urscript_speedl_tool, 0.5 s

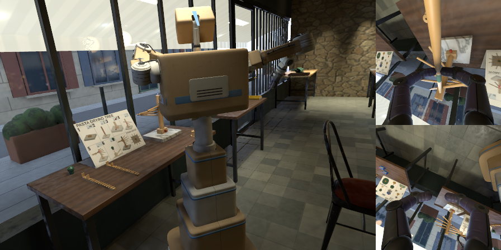R 541 245 1556, -30 84 46, -36 34 -87, 23, tips 0 -20 130, 0 19 130. L -112 277 1580, -8 82 56, -72 35 -61, 6, tips 0 12 130, 0 -11 130. Base. Camera 582, -2 28 96, 100 8 0

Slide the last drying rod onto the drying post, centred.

speedl(in_tool([0.000, 0.000, 0.000, 0.00, 0.00, 0.00]), a=5) # right
rq_move(209) # right
set_thumb([0.000, 0.000, 0.000]) # right
set_index([0.000, 0.000, 0.000]) # right
speedl(in_tool([-0.089, 0.002, 0.050, 0.00, 0.00, 0.00]), a=5) # left
rq_move(255) # left
set_thumb([0.000, 0.000, 0.000]) # left
set_index([0.000, 0.000, 0.000]) # left
set_base([0.000, 0.000, 0.000])
